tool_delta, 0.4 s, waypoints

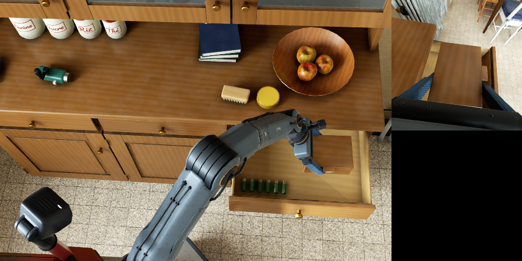R 313 1672 681, 49 87 -4, -8 0 -100, 121. Camera 2593, -6 90 42, 100 7 0

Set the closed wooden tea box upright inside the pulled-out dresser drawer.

R498499537500501500487
